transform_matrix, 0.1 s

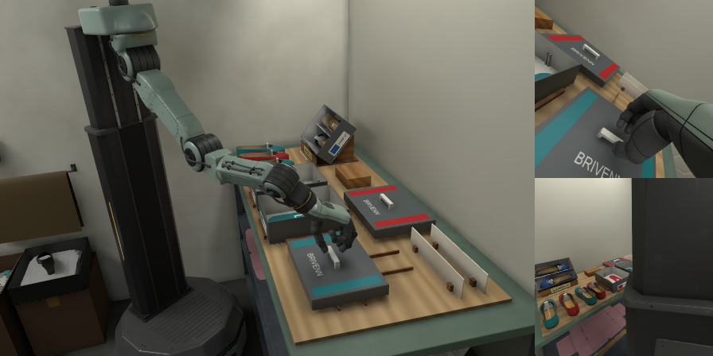R 818 33 105, 3 3 -100, 63 77 4, 26, tips 20 34 149, 31 79 150, 8 79 150, -13 49 79. Base. Camera 1367 -787 767, -62 66 -41, 75 66 -7
matrix: -0.775 0.631 0.034 0.818 0.632 0.775 0.028 0.033 -0.009 0.043 -0.999 0.105; gripper: 0.026; thumb: 0.020 0.034 0.149; index: 0.031 0.079 0.150; middle: 0.008 0.079 0.150; ring: -0.013 0.049 0.079
base: 0.000 0.000 0.000

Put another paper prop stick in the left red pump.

gripper: 0.036; thumb: 0.073 0.069 0.134; index: 0.034 0.133 0.143; middle: 0.009 0.120 0.155; ring: -0.014 0.053 0.111
base: 0.000 0.000 0.001
